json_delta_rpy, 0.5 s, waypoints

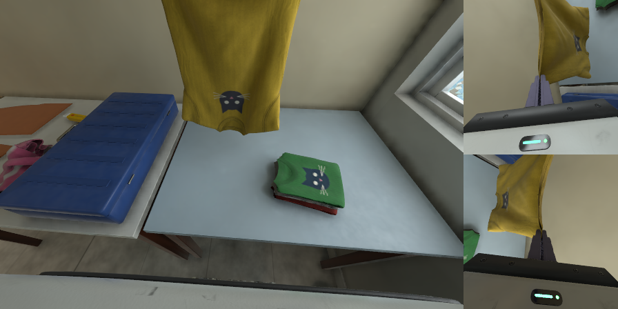R 598 -97 1311, 71 22 -67, 70 -5 72, 3. L 630 177 1311, 65 -36 -67, -70 6 -72, 3. Base. Head 3 50. Camera 147 4 1313, 64 3 -77, 5 -100 0

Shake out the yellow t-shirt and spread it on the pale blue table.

{"right": {"position": {"x": 56.7, "y": -8.3, "z": -5.7}, "rotation": {"roll": -0.8, "pitch": -6.5, "yaw": -2.2}, "grip": 0.00}, "left": {"position": {"x": 62.9, "y": -5.8, "z": -6.7}, "rotation": {"roll": 0.1, "pitch": -6.6, "yaw": -1.3}, "grip": 0.00}, "head": {"pan": 0.0, "tilt": -0.1}}
